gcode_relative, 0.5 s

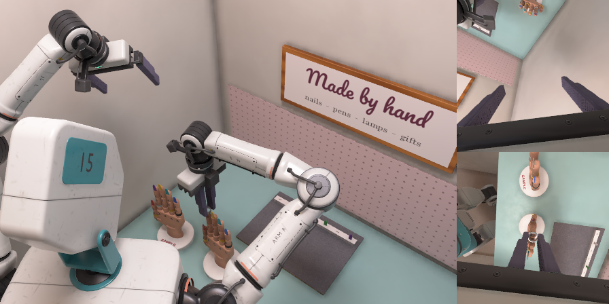R 371 -167 1055, 0 0 -100, 81 -59 0, 21. L 496 15 1379, 56 -10 -82, -5 99 -15, 128. Base. Camera -338 -342 1930, 73 11 -68, 9 -99 -6

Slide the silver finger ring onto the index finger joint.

T1 G91 G1 X0.0 Y0.0 Z-24.9 A0.0 B0.0 C0.0 S0.0
